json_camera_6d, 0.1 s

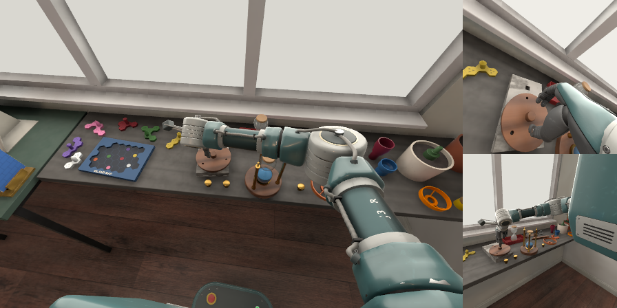R -70 -20 728, 0 60 80, 36 -75 56, 46, tips 15 16 125, 24 78 126, 7 78 126, -10 40 66, -21 39 60. Base. Camera 664, 0 -60 -80
{"arm": {"position": [-0.070, -0.020, 0.728], "rotation": [-0.934, -0.288, 0.209, 0.356, -0.749, 0.559], "gripper": 0.046, "thumb": [0.015, 0.016, 0.125], "index": [0.024, 0.078, 0.126], "middle": [0.007, 0.078, 0.126], "ring": [-0.010, 0.040, 0.066], "little": [-0.021, 0.039, 0.060]}, "base": [0.000, 0.000, 0.000]}

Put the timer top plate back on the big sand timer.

{"arm": {"position": [-0.068, -0.010, 0.742], "rotation": [-0.934, -0.288, 0.209, 0.356, -0.749, 0.559], "gripper": 0.037, "thumb": [0.015, 0.021, 0.125], "index": [0.024, 0.072, 0.126], "middle": [0.007, 0.072, 0.126], "ring": [-0.010, 0.040, 0.066], "little": [-0.021, 0.039, 0.059]}, "base": [0.000, 0.000, 0.000]}
